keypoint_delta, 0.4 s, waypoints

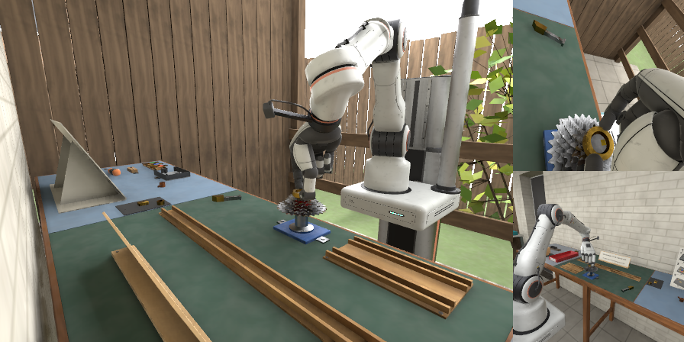R 107 211 649, -1 100 0, -3 0 100, 22, tips 24 37 154, 24 96 156, 9 64 89, -15 61 79, -31 60 72. Base. Camera 302, 0 22 98, 100 2 0

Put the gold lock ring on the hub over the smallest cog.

R498502499481500525526499475t501507498i501493498m500499500r501500500l501500500 B500500500
